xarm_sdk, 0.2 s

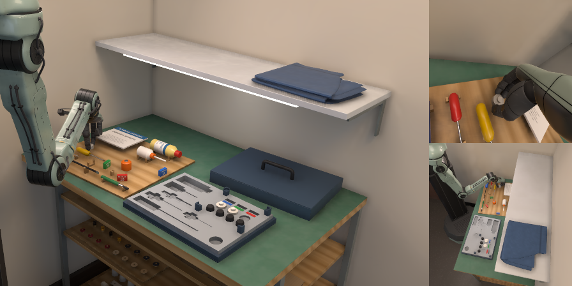R 167 523 830, 0 0 -100, 0 100 0, 27, tips 19 32 149, 31 77 150, 8 78 150, -14 49 79. Base. Camera 467 -1253 1625, 11 91 -40, 99 -9 6
arm.set_servo_cartesian([166.8, 523.3, 830.1, 180.0, -0.1, 180.0])
arm.set_gripper_position(199)
arm.move_thumb(19.5, 31.7, 148.8)
arm.move_index(30.6, 77.2, 150.3)
arm.move_middle(8.1, 78.3, 149.6)
arm.move_ring(-13.7, 48.8, 78.8)
base.move(0.0, 0.0, 0.0)

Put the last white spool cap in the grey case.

arm.set_servo_cartesian([166.9, 523.3, 830.9, 179.9, -0.1, 180.0])
arm.set_gripper_position(83)
arm.move_thumb(20.5, 39.3, 147.0)
arm.move_index(30.3, 72.8, 149.5)
arm.move_middle(8.1, 74.7, 148.8)
arm.move_ring(-13.7, 48.8, 75.4)
